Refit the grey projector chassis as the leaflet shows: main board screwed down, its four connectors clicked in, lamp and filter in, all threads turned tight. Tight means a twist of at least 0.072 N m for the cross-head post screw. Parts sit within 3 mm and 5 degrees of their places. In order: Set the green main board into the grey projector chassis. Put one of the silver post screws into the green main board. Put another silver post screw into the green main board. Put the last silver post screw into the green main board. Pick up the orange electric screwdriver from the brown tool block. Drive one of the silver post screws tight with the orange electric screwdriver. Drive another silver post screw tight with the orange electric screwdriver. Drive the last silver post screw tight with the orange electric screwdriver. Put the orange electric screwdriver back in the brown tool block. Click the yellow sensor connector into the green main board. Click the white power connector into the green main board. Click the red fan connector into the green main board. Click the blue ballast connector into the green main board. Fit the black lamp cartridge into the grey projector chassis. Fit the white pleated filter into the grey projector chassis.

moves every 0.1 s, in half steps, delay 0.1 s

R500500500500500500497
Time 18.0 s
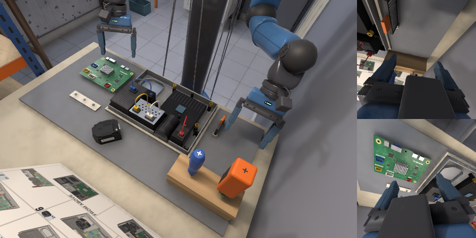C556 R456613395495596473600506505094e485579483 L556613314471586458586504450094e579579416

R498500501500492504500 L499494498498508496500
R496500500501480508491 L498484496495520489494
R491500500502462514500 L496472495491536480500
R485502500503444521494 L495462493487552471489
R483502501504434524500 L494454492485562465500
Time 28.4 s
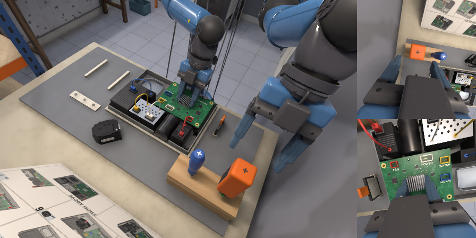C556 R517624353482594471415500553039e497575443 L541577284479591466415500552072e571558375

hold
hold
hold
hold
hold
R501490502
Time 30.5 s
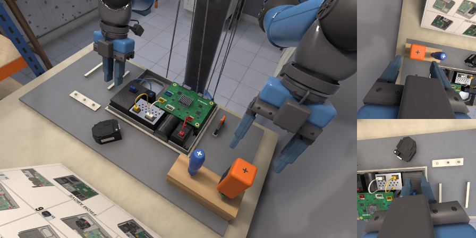C556 R456607352486594469409501541021e480576445 L541577284479591466415500552072e571558374

R423562508501496502500
R434572509
R451566508
R470546507
R485526505
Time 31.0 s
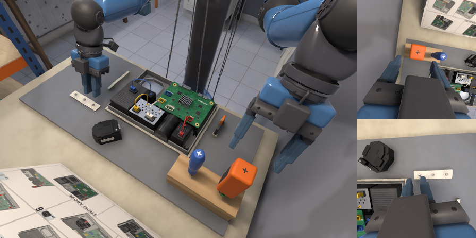C556 R440623354487594469408500540021e476576447 L540577284479591466415500552072e571558374

R495510502
hold
hold
R500500500
hold
R498508496
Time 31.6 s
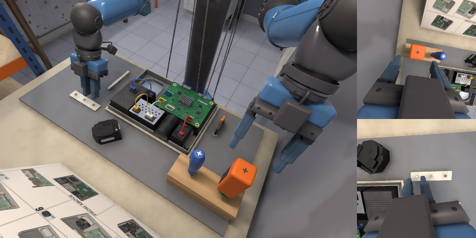C556 R438625355486594469408500540021e476576447 L541577284479591466415500552072e571558374

R496518491
R494530487
R494536485
R496532491
R499522498
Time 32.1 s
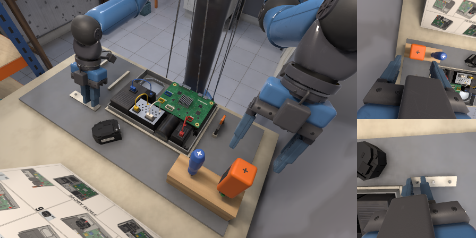C556 R437633352486594469408500540021e475575444 L541577284479591466415500552072e571558374

hold
hold
hold
R500500500
R500500500500500500479
hold
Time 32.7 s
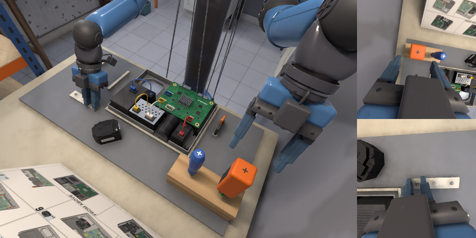C556 R437634352486594469408500540021e475575444 L541577284479591465415500552072e571558374

hold
hold
hold
hold
R500498500
R500486500
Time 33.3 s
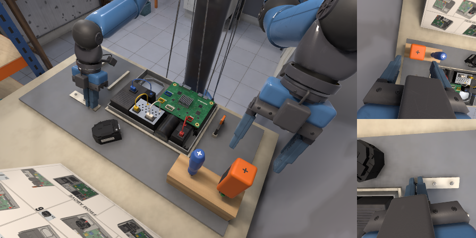C556 R437634352486594469408500540008e475575444 L541577284479591466415500552072e571558374

R504468498
R520446496
R540428491
R550420489
R558418487
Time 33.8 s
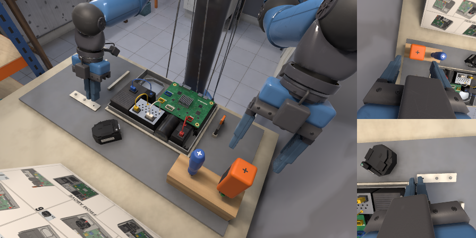C556 R444619350486594469408500540008e477575444 L541577284479591465415500552072e571558374

R568426485499496498500
R577436486500494500500
R587454488502490499500
R595470488502486499500
R600484489500484500500
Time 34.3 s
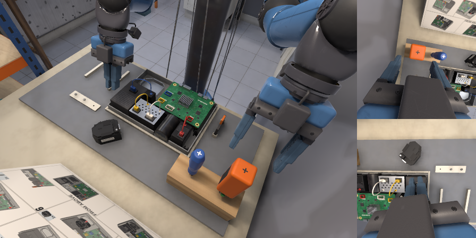C556 R467603346488594468406499533008e482574440 L541577284479591466415500552072e571558374

R602492488499482498500
R603498490499480498500
R603500490499480498500
R603500490500480500500
R603500490500480500500
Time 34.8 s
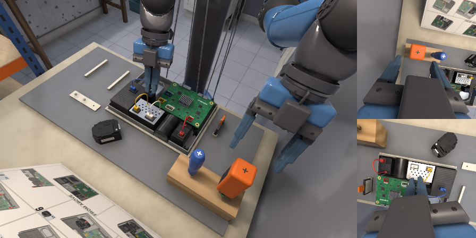C556 R492602343494594466401500517008e488574438 L541577284479591466415500552072e571558374

R602504488499482498500
R599512480499486498500
R590526471500490500500
R577540462500494500500
R558554459499496498500
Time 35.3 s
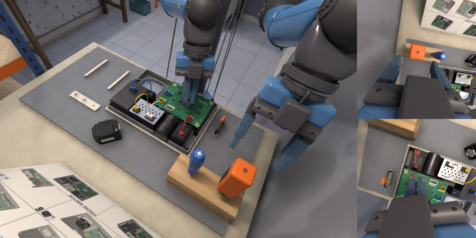C556 R519607337498594466400499504007e497570433 L541577284479591465415500552072e571558374

R539562465
R519554478
R503536488
R498518495
hold
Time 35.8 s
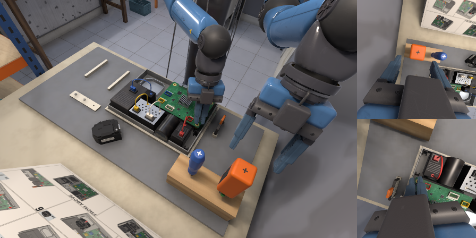C556 R526620330499594466400500503007e501566426 L541577284479591466415500552072e571558374

hold
hold
R498504501
R500510500
R499510498
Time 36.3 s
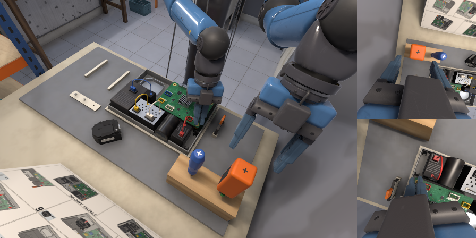C556 R526621330499594466400500503007e501566426 L541577284479591466415500552072e571558374

R498506496
R499506498
R500506500
R500506500
R501506502
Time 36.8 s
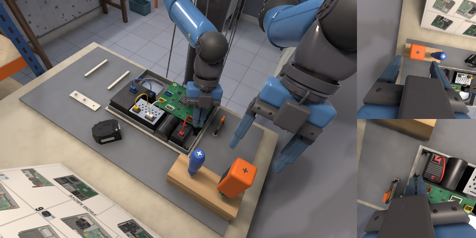C556 R526624330499594466400500503007e501566426 L541577284479591466415500552072e571558374

hold
hold
R500502500502500499510
R500502500502500499507
R500502500500500500500
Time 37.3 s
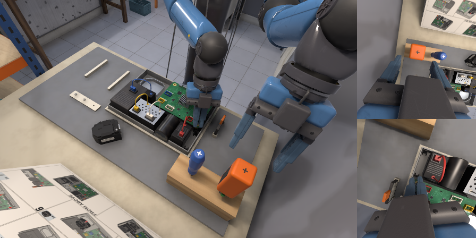C556 R526624330499594466400500503007e501566426 L541577284479591465415500552072e571558375

hold
hold
hold
R500492500
R500476500
R491456510
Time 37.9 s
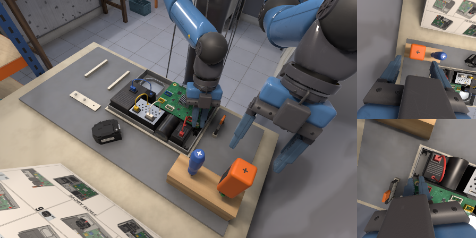C556 R526623330499594466400500503014e501566426 L541577284479591466415500552072e571558374

R476436526
R455430531
R430440524
R411456516501502502500
R400468511501506502500
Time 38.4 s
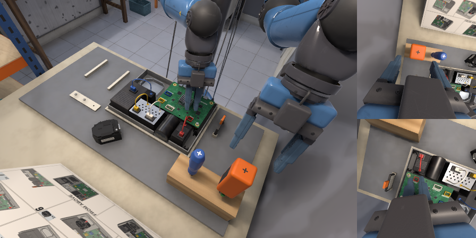C556 R514607336499594465400500503014e495570432 L541577284479591465415500552072e571558374

R397480515502512499500
R397490519500516500500
R398496526501518502503
R397496528501518502500
R397498528500520500500
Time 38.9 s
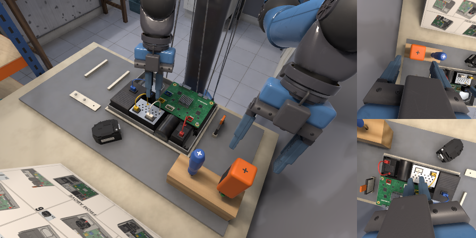C556 R486603341495594466401500516014e486573437 L541577284479591466415500552072e571558374

R398500527500520500500
R399502529501520502500
R398504527501520502500
R399512529501518502500
R402522530500514500503
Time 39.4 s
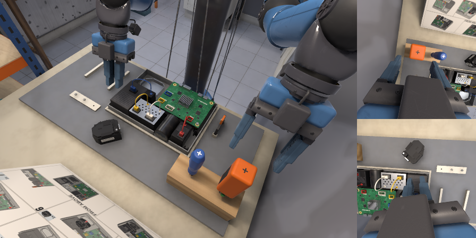C556 R457603349489594468406500534017e479575442 L541577284479591466415500552072e571558374

R407534528500510500500
R415548527501506502500
R424562525
R433570521
R451574513
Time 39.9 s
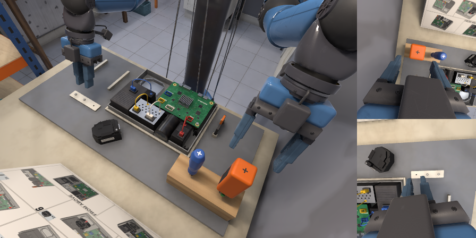C556 R433616356487594469408500540020e473576446 L541577284479591465415500552072e571558374

R476578504
R491568500
R499546498
R502524499
hold
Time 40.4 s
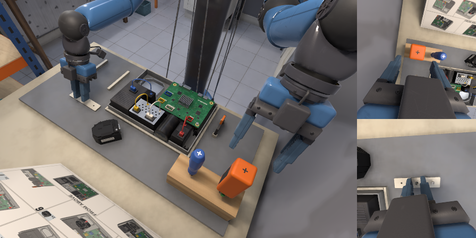C556 R428633357486594469408500540020e472576446 L541577284479591466415500552072e571558374

hold
hold
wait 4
R500500500500500500480
hold
hold
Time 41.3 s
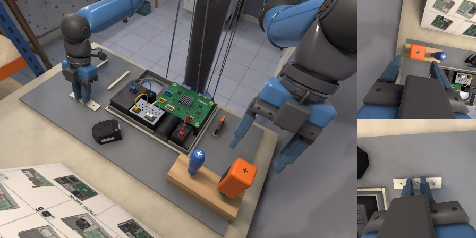C556 R428634357486594469408500540020e473576447 L541577284479591466415500552072e571558374

hold
hold
hold
R503490501
R503476501
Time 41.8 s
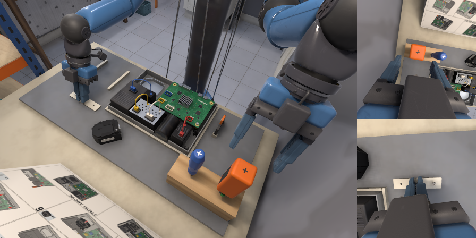C556 R428634357486594469408500540007e473576447 L541577284479591466415500552072e571558374

R515456500
R539436498
R556424499
R566418497
R574424498
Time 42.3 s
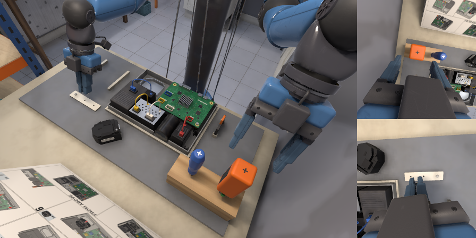C556 R437618357486594469408499540007e476576448 L541577284479591466415500552072e571558374

R580434497500496500500
R588446496499492498500
R597460496501490497500
R603474496502488499500
R607488494500484500500
